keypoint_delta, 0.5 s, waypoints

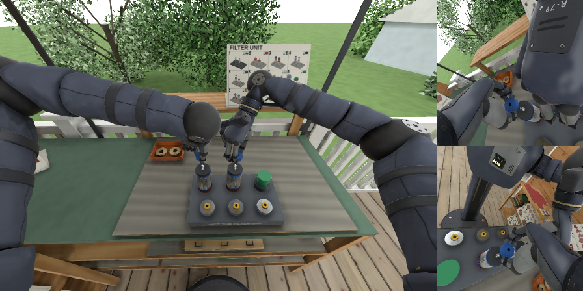R 60 340 332, 0 100 0, -65 0 -76, 26, tips 15 26 124, 26 67 125, 8 67 125, -10 43 56, -22 42 51. L -56 342 330, 0 100 0, 37 0 -93, 25, tips 11 -28 123, 23 -69 125, 4 -68 125, -10 -43 56, -22 -42 51. Base. Head 3 42. Camera 1409, 0 67 74, 100 0 0

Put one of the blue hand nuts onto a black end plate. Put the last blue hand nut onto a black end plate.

R498513502492501489510501512t506542480i494477491m497481491r499500500l500500500 L501513499495500514506500486t507458479i497525490m501522490r499500500l501501500 B500500500
